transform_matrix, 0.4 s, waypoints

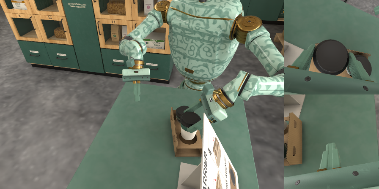R 663 31 132, 51 44 -74, 66 -75 1, 0. L 649 264 145, 44 -54 -72, -78 -63 0, 74. Base. Camera 1121 464 666, -58 -51 -63, -64 77 -3
right matrix: 0.555 0.661 0.506 0.663 0.495 -0.750 0.437 0.031 0.669 0.008 -0.744 0.132; gripper: 0.000
left matrix: 0.450 -0.779 0.437 0.649 -0.559 -0.627 -0.542 0.264 0.696 0.000 -0.718 0.145; gripper: 0.074
base: 0.000 0.000 0.000

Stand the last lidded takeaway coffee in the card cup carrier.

right matrix: 0.555 0.661 0.506 0.663 0.495 -0.750 0.438 0.031 0.669 0.008 -0.743 0.132
left matrix: 0.450 -0.782 0.432 0.648 -0.567 -0.624 -0.538 0.265 0.690 -0.003 -0.723 0.103; gripper: 0.060
